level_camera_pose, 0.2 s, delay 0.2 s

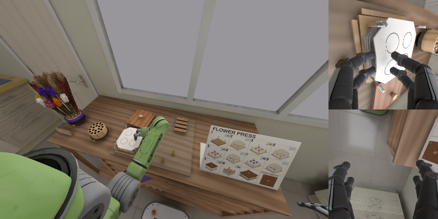R 585 600 -23, 0 100 0, 3 0 100, 126, tips 18 -74 147, 18 74 147, -18 74 147, -18 -74 147. L -167 666 397, -59 79 16, -77 -61 21, 30, tips 18 23 147, 18 -23 146, -18 -23 147, -18 23 146. Base. Camera 753, 0 70 72, 100 0 0
R646650244500600500503500600126t500500500i500500500m500500500r500500500 L458667349441579516423439521030t500500500i500500500m500500500r500500500 B500500500

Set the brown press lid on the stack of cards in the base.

L459669349451586513417449523030
